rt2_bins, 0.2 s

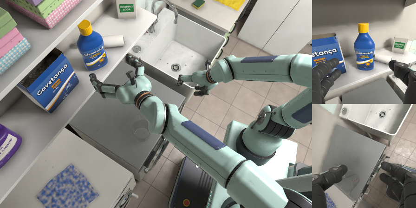R 440 -296 319, 40 -8 -91, -91 -19 -38, 78, tips 0 -51 176, 15 49 178, -15 50 178. L 704 -105 586, 81 -49 -33, -52 -86 1, 118, tips 0 71 177, 15 -69 178, -15 -69 178. Camera 448 250 1269, 10 -39 -91, -93 -35 5

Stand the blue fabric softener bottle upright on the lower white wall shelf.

0 128 128 128 128 128 128 123 128 128 128 128 128 128 128 128 128 121 132 130 128 128 128 58 128 128 128 128 128 128 128 128 128
